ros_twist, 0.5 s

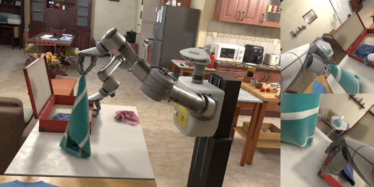R 624 -163 143, 5 1 -100, 100 6 5, 48, tips 13 18 134, 25 83 135, 7 83 135, -11 83 131. L 675 31 453, 16 -7 -98, -88 43 -18, 0, tips 18 -47 132, 25 -63 135, 7 -63 134, -11 -58 131. Base. Camera 719 1344 762, -24 -93 -29, -97 21 11

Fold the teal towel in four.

right_twist: {linear: {x: 0.000, y: 0.000, z: 0.000}, angular: {x: 0.00, y: 0.00, z: 0.00}}
right_gripper: {position: 0.049}
right_thumb: {thumb_x: 0.000, thumb_y: 0.000, thumb_z: 0.000}
right_index: {index_x: 0.000, index_y: 0.000, index_z: 0.000}
right_middle: {middle_x: 0.000, middle_y: 0.000, middle_z: 0.000}
right_ring: {ring_x: 0.000, ring_y: 0.000, ring_z: 0.000}
left_twist: {linear: {x: 0.000, y: 0.000, z: 0.000}, angular: {x: 0.00, y: 0.00, z: 0.00}}
left_gripper: {position: 0.000}
left_thumb: {thumb_x: 0.000, thumb_y: 0.000, thumb_z: 0.000}
left_index: {index_x: 0.000, index_y: 0.000, index_z: 0.000}
left_middle: {middle_x: 0.000, middle_y: 0.000, middle_z: 0.000}
left_ring: {ring_x: 0.000, ring_y: 0.000, ring_z: 0.000}
cmd_vel: {linear: {x: 0.000, y: 0.000}, angular: {z: 0.000}}
